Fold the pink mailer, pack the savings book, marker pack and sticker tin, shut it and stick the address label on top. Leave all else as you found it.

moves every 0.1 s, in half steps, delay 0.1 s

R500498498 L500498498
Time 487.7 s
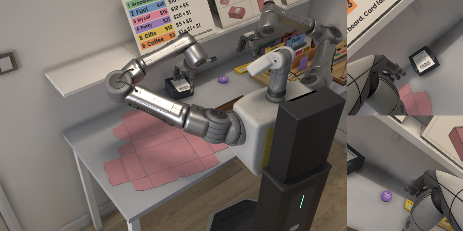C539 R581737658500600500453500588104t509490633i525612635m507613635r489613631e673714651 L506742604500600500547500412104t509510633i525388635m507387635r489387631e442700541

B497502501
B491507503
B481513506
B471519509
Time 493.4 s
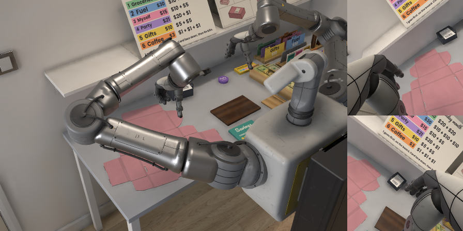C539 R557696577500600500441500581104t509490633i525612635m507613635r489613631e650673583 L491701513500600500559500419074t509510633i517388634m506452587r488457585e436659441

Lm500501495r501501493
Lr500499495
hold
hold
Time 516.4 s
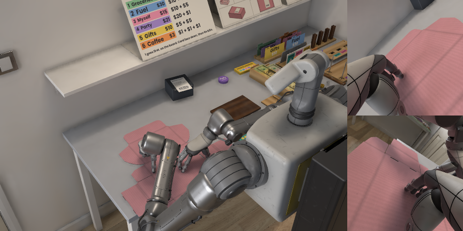C539 R515793526497600500407497465104t509488632i525612635m506617635r489613631e621746568 L467794534499600501536501407071t509510633i516391635m507453580r489457571e476770426

Rt501505501m503488502
R505518494t501506501m503487502 L503524492t500501500
Rt501506502m504486503
Rt501508502m504485503 L503522492
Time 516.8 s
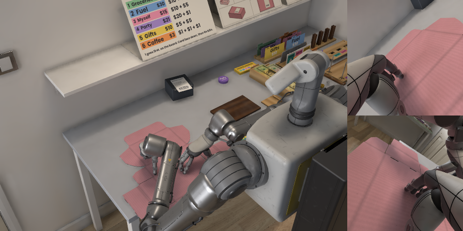C539 R515793526497600500407497464104t509488632i525612635m506617635r489613631e621746568 L467794534499600501536501407071t509510633i516391635m507453580r489457571e476770426

Rt501509503m504485503
R509520491t501509502m504484502 L505522488
R513518485t501508502m504483502 L510520483
R513518485t501507501m503483502 L510500483
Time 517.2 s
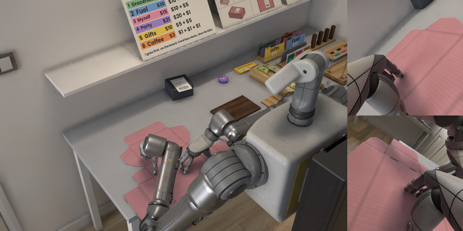C539 R516793525497600500407497464104t509489633i525612635m507615635r489613631e621747567 L467794533499600501536501407071t509510633i516391635m507453580r489457571e477770425

R509518491499498494500t501506501m502483502 L505472490i501511503
Rt501505501m502483503 L484446505t500497501i500506501
R509518495m502484503 L458428518t501493501i499501499
L443424525498500500500t501490501i499503498
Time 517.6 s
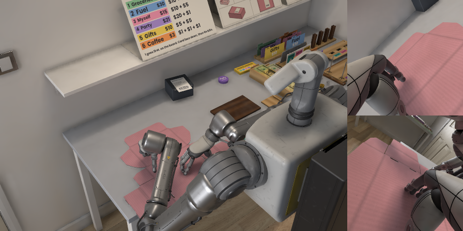C539 R516793524497600499407497464104t509490632i525612635m507613635r489613631e622747567 L464785534500600500536500407063t509507634i517401637m507453580r489457571e472767428

L441426527t502489500i500504498
Rm501485502 L441426527498502500500t502491500i500506496
L441428527t502491498i500508493
L458448518t502491495i500505495
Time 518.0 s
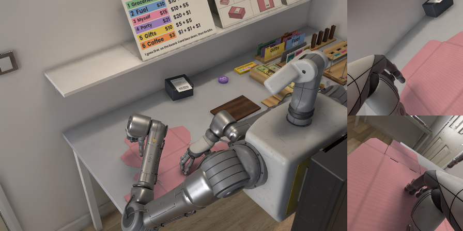C539 R516793524496600499407496464104t509490632i525612635m507612635r489613631e622747567 L450768540500600499535499407044t512492633i516411631m507453580r489457571e462757438

L481474508t503490491i500504495
Lt501496495i500503496
Lt501496496i500502498
Rm501486503 Lt500489500i501512498m500500498r500500498
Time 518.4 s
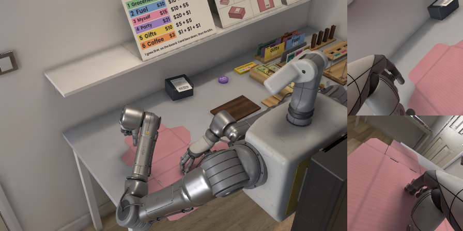C539 R516793524496600499407496464104t509490632i525612635m507612635r489613631e622747567 L449766541500600499536499407035t513485627i516414627m507453580r489457571e461755439

Lt500499499i500500499m500500501r499500500
Lt500497501i501505499m500500499r500500499
Rm500486502 L502502500t499506500i499493501m500500501r500500501
Lt500503499i500496501
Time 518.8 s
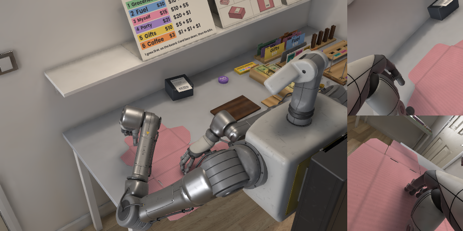C539 R516793524496600499407496464104t509490632i525612635m507612636r489613631e622747567 L449767541500600499536499407030t514482627i517419626m507453579r489457570e461755439

Rm500487502 Li499496500m500500501
hold
hold
R506502499 L509518535500494498500
R504484496499500492500 L518538570500488498500
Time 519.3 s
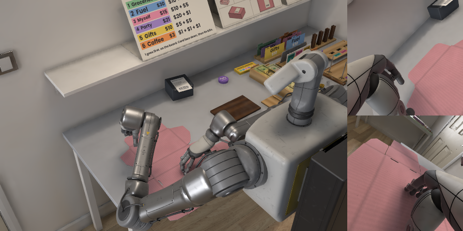C539 R516793524496600499407496463104t509490632i525612635m506612636r489613631e622747567 L449767541500600499536499407034t514484625i516415626m507453580r489457571e462756441

R500470500t500502501m501490501 L524548589500484500500
R503460492500498498500t500497500m500503499 L520544588502484502500
R518470457500490496500m500511498 L500538584496488500500
R534484419501484494500m499512498 L476534582488494495500
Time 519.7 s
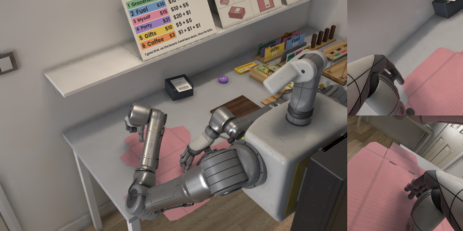C539 R517787523499600499407498462100t509492633i525612635m507602637r489613631e619744570 L453777559502600498546497411034t514484625i516415626m507453580r489457571e469756457

R541494401501480494500t500499500 L456530584483498490500
R541498401500480496500 L448530580479500488500
R542510419500488496500m500501500 L461534555475500488500
R540522437 L481542528475500488500
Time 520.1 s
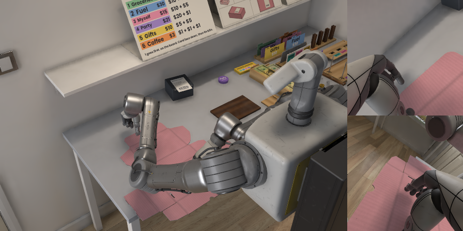C539 R526787502503600499414502450104t509490633i525612635m506612635r489613631e616749565 L443786576511597480545477414034t514484625i516415626m507453580r489457571e470740479

R530530461 L495542510477500488500
R516530479 L500536500481498490500
R507532493 L500520498
R502530496 L502506498498500500500
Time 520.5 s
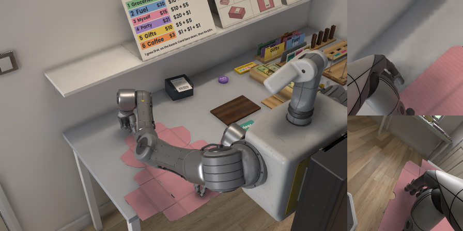C539 R530793496503600499414502450104t509490633i525612635m506613635r489613631e619754561 L443793577519592467544462419034t514484625i516415626m507453580r489457571e475731491

R502520498
hold
Li500499501
hold
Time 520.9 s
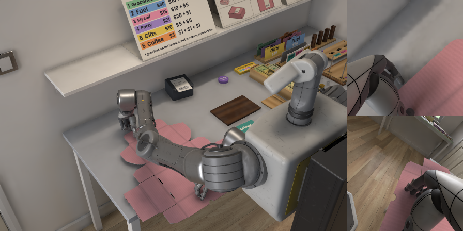C539 R530796496503600499414502450104t509490633i525612635m506613635r489613631e621755560 L443793577518593467544462418034t514485625i516415626m507453580r489457571e475731491

L503500494t500499500i500498501
Rm501499500 L509500487
L516500477
L519500472
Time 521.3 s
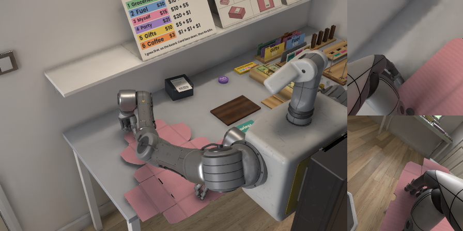C539 R530796496503600499414502450104t509490633i525612635m507613635r489613631e621755560 L444793576518593467544463418034t514484625i516414627m507453580r489457571e474735487

R500494502 L519500472
R492464519500502498500m500499501 L512500481
R482434541500506500500 Li501499500
R466440563500508500500
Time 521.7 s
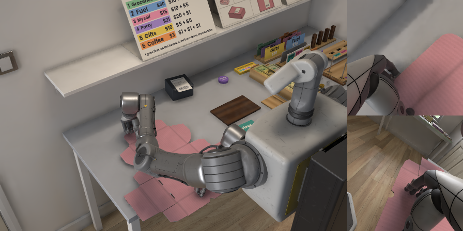C539 R528789501503600499413502451104t509490633i525612635m507612636r489613631e619751564 L447793572518593468544463418034t514484625i516414627m507453580r489457571e473739483

R453462576500506500500
R446478583502506498500 Li500499500
R444484587502506500500
R444486587500508500500
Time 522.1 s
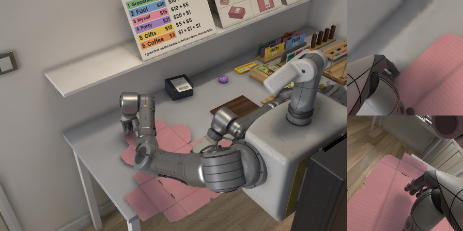C539 R518783518504600499411503455104t509490633i525612635m507612636r489613631e615740571 L446793572518593467544463418034t514484625i517414626m507453580r489457571e473739483

R444486587500508500500
R444494587 Li499500500
R442502585502504502500 L502500496
R440506583502506502500
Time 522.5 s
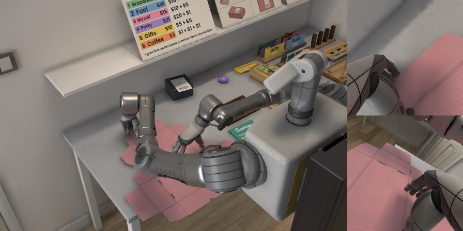C539 R505782537504600499409503459104t509490633i525612635m507612636r489613631e609733575 L447793572518593467544463418034t514484625i516414626m507453580r489457571e473739483

R440508583502506502500
R440510583502506500500
R442514579
R452526568502504502500
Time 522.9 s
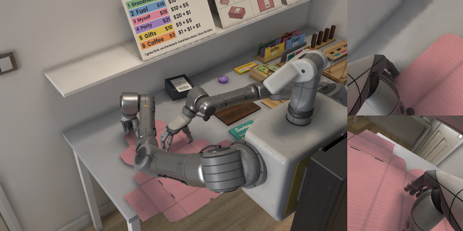C539 R493785554504600499408503462104t509490633i525612635m507612636r489613631e600728576 L447793572518593467544463418034t514484625i516414626m507453580r489457571e473739483

R465538549
R483546527
R493544509 Li500499501
R502540500m499501500 L505498494
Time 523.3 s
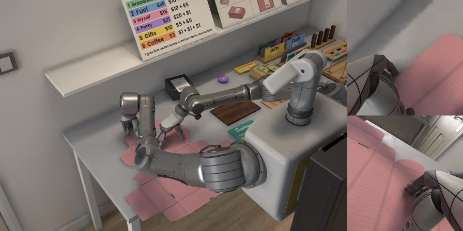C539 R487792562502600499407502463104t509490633i525612635m508611635r489613631e596730573 L447793572518593467544462418034t514484625i516414626m507453580r489457571e473739483

R504542498 L507500493
R506540499 Li501501500
Rm497503502 Li501504500
hold
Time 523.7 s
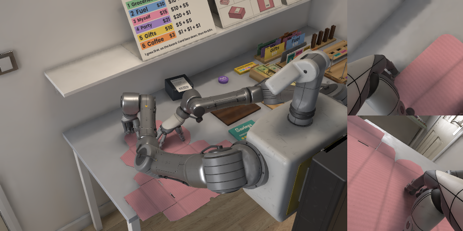C539 R487794562498600499407498463104t509489633i525612635m508611633r489613631e597732573 L447792571518593467544463418035t514484625i516411626m507453580r489457571e473739482

Rm496504503 Li501505501
Rm496505503 Li502506501
hold
R506534499m495506503 Li502507500
hold
Rt500502500m495507503 Li501507500
Rt500502501m495508503 Li501507500
Rm494508503
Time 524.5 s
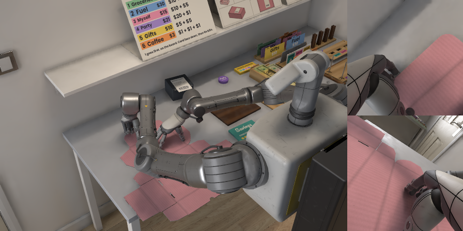C539 R487793562497600499407497463104t509489633i525612635m508610635r489613631e597732573 L447793571518593467544463418035t514484625i516413627m507453580r489457571e473739483

Rm494509503
Rt500502501m494509502 Li501508500
Rm493510501 L502500498502502500500
L500492496512508505500
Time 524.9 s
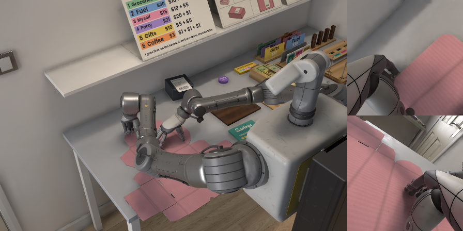C539 R487793562496600498407496462104t509490633i525612635m508610636r489613631e598732573 L447793571518593468544463418035t514484625i516413627m507453580r489457571e473740482

Rm493511500 L501482492523512512500i501508499
R502536498 L505478486531512515500i501508499
Rm493511500 L510476479533510515500e481552420
Rm493511500 L515476471533510513500
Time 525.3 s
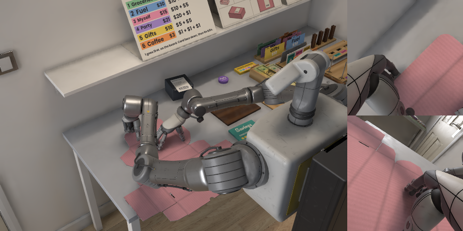C539 R487793562497600498407496462104t509490633i525612635m506612636r489613631e597732573 L448790570508598482541480411033t514484625i516415627m507453580r489457571e470749469

L518476461531510513500
L520480454525506508500i501506498
Rm494509500 L523486450516504505500
L523494448i501505498
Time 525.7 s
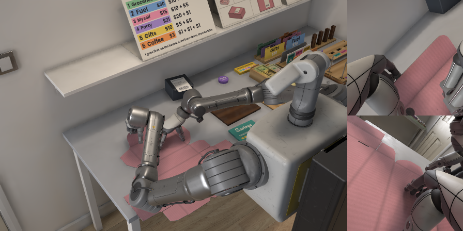C539 R487793562497600499407497462104t509490633i525612635m505615636r489613631e597732573 L452785561499600502536502407033t514484625i517415627m507453580r489457571e469759452

Rm495507500 L525506450i500505498
Rt500501500 L521518452
L516520459500500498500
Rm496506500 L506492476
